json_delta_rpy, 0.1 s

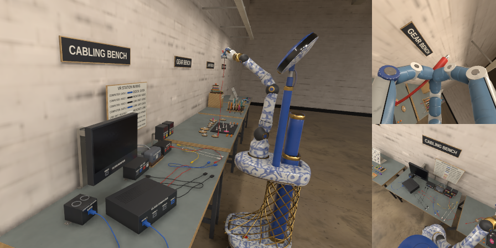R 448 -288 829, 75 -64 18, -63 -59 50, 0, tips 0 -9 134, 5 3 131, -7 6 135. Base. Camera 109 1752 702, 29 -93 -24, -95 -31 6

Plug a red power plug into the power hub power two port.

{"arm": {"grip": 0.09}, "base": {"forward": 0.5, "left": -9.3, "turn_left": 0.0}}
